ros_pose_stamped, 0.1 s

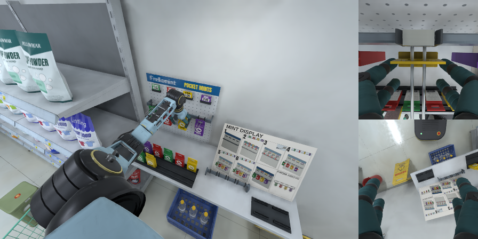R 375 -169 592, 0 0 -100, 0 100 0, 112, tips 19 -66 131, 19 66 131, -19 66 131, -19 -66 131. L 550 483 230, 29 11 -95, 34 -94 0, 62, tips 19 39 131, 19 -39 131, -19 -38 131, -19 38 131. Base. Head 45 40. Camera 114 61 762, 54 54 -64, 71 -71 0
right_pose: {position: {x: 0.3749, y: -0.1692, z: 0.5923}, orientation: {x: -0.001, y: -1.000, z: -0.001, w: 0.000}}
right_gripper: {position: 0.1117}
right_thumb: {thumb_x: 0.0186, thumb_y: -0.0659, thumb_z: 0.1311}
right_index: {index_x: 0.0186, index_y: 0.0657, index_z: 0.1312}
right_middle: {middle_x: -0.0186, middle_y: 0.0657, middle_z: 0.1312}
right_ring: {ring_x: -0.0186, ring_y: -0.0657, ring_z: 0.1312}
left_pose: {position: {x: 0.5501, y: 0.4833, z: 0.2299}, orientation: {x: -0.973, y: -0.172, z: -0.154, w: 0.028}}
left_gripper: {position: 0.0617}
left_thumb: {thumb_x: 0.0185, thumb_y: 0.0390, thumb_z: 0.1309}
left_index: {index_x: 0.0186, index_y: -0.0388, index_z: 0.1309}
left_middle: {middle_x: -0.0186, middle_y: -0.0382, middle_z: 0.1309}
left_ring: {ring_x: -0.0186, ring_y: 0.0382, ring_z: 0.1309}
base: {forward: 0.0000, left: 0.0000, turn_left: 0.000}
head: {pan: 0.786, tilt: 0.697}

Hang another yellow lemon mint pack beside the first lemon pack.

right_pose: {position: {x: 0.3750, y: -0.1692, z: 0.5923}, orientation: {x: -0.001, y: -1.000, z: -0.001, w: 0.000}}
right_thumb: {thumb_x: 0.0186, thumb_y: -0.0658, thumb_z: 0.1312}
left_pose: {position: {x: 0.5354, y: 0.4773, z: 0.2314}, orientation: {x: -0.973, y: -0.172, z: -0.154, w: 0.028}}
left_gripper: {position: 0.0614}
left_thumb: {thumb_x: 0.0185, thumb_y: 0.0391, thumb_z: 0.1308}
left_index: {index_x: 0.0186, index_y: -0.0384, index_z: 0.1310}
left_middle: {middle_x: -0.0186, middle_y: -0.0386, middle_z: 0.1309}
left_ring: {ring_x: -0.0186, ring_y: 0.0389, ring_z: 0.1309}
head: {pan: 0.784, tilt: 0.697}
